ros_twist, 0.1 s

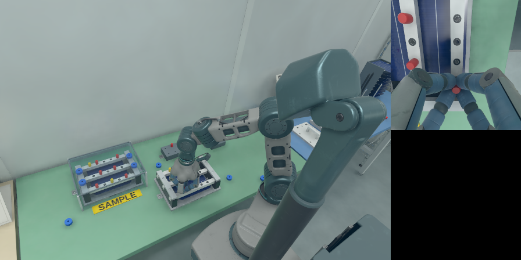R 361 100 94, -1 0 -100, -69 72 0, 8, tips 0 -13 157, 13 0 157, 0 14 157, -13 0 157. Base. Camera -150 453 921, 62 -45 -64, -52 -85 10

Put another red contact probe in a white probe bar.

twist: {linear: {x: -0.001, y: 0.000, z: -0.041}, angular: {x: 0.00, y: 0.00, z: 0.00}}
gripper: {position: 0.000}
thumb: {thumb_x: 0.000, thumb_y: 0.000, thumb_z: 0.000}
index: {index_x: 0.000, index_y: 0.000, index_z: 0.000}
middle: {middle_x: 0.000, middle_y: 0.000, middle_z: 0.000}
ring: {ring_x: 0.000, ring_y: 0.000, ring_z: 0.000}
cmd_vel: {linear: {x: 0.000, y: 0.000}, angular: {z: 0.00}}
